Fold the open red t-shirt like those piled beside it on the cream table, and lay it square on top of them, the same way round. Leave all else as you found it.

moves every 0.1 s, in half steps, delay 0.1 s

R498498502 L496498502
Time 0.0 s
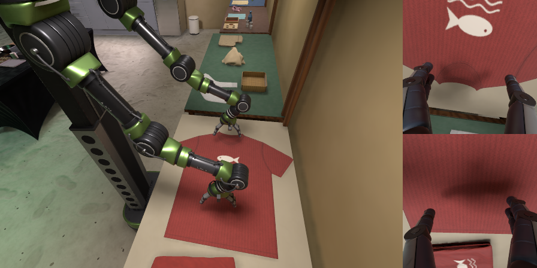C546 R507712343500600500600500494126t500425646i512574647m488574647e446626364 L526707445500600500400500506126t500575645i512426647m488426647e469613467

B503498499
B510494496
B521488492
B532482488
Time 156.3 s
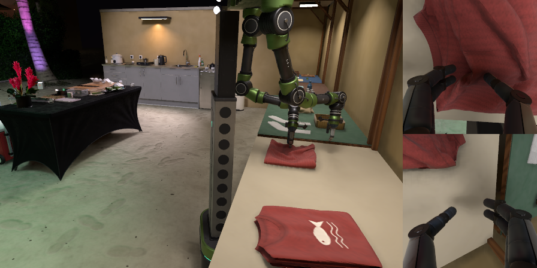C518 R697629643512591539527460588049t500466645i512533647m488533647e617561601 L638645645500600500471500404050t500534645i512467646m488467647e569568700

L500508504t500497500m500503500
L500502506t500497500i500502500m500503500
L500500506t500490498i500508499m500508498
L500500506t500495500i500505500m500505500
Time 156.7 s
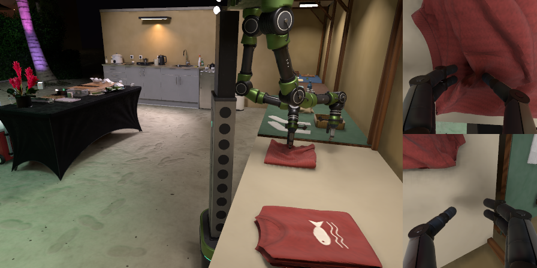C518 R697629643512591539527460588049t500466645i512533647m488533647e617561601 L638646645500600500471500404043t500530645i512470646m488470647e569568700

L500500506t500496500i500504500m500505500
L500500506t500498501i500504501m500503501
L500500506t500497500i500502500m500502500
L500500506t500489497i500509498m500508498
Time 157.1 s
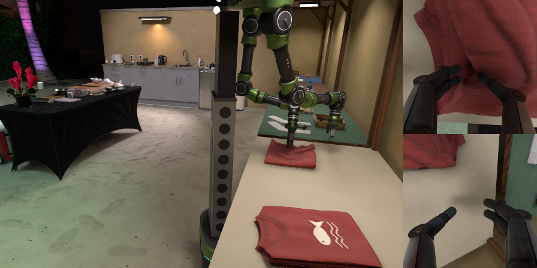C518 R697629643512591539527460588049t500466645i512533647m488533647e617561601 L639646646500600500471500404032t500524645i512476647m488476647e569568700

L500500506t500496500i500505500m500505500
L500500506t500497501
L500498506t500499502i500503501m500503501
L500498506t500497501i500504501m500504501
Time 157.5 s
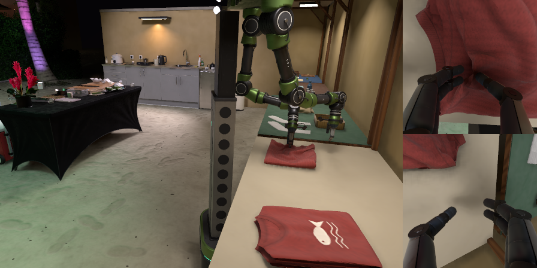C518 R697629643512591539527460588049t500466645i512533647m488533647e617561601 L639646647500600500471500404021t500519645i512481646m488481646e569568700

L500498506t500495500i500505500m500505500
L500500506t500495500i500505500m500505500
L500500506t500495500i500506500m500506500
L500500506t500495500i500505500m500505500
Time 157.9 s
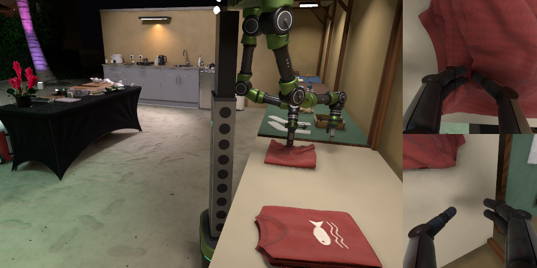C518 R697629643512591539527460588049t500466645i512533647m488533647e617561601 L639646648500600500471500404011t500514646i512486647m488486647e569568700

Lt500495500i500505500m500506500
L500500504t500495500i500506500m500506500
Lt500495500i500506500m500506500
Lt500495500i500506500m500506500
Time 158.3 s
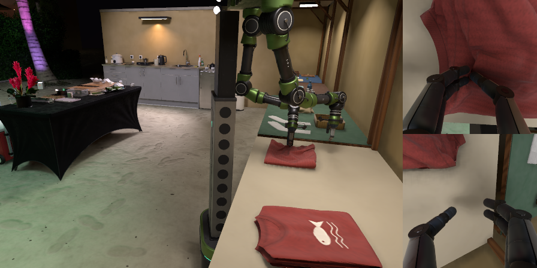C518 R697629643512591539527460588049t500466645i512533647m488533647e617561601 L639646649500600500471500404000t500508646i512492647m488493647e568568700

Lt500494500i500506500m500506500
Lt500497499i500503499m500503499
Lt500487494i500510495m500511495
Lt500479488i500517491m500518491
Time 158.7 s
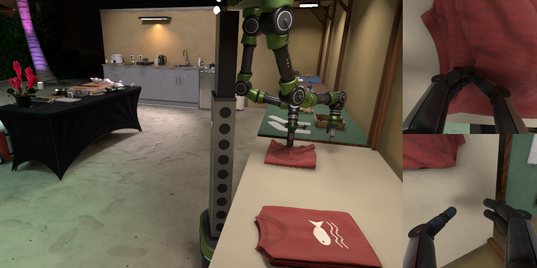C518 R697629643512591539527460588049t500466645i512533647m488533647e617561601 L639646649500600500471500404000t500505646i512496647m488496648e568568700

Lt500476485i500520489m500520489
Lt500478486i500519490
Lt500479487
Li500517491
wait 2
L498490498
L496480496
L496474494
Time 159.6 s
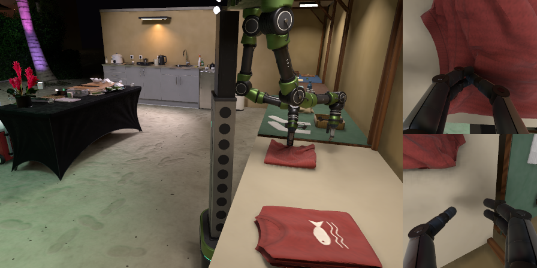C518 R697629643512591539527460588049t500466645i512533647m488533647e617561601 L639646649500600500471500404000t500501644i512499646m488499646e568568700

L496472492t500480488
Lt500488492i500510494m500510494
L498488494t500497498i500502498m500502498
L498496496t500513501i500488500m500488500
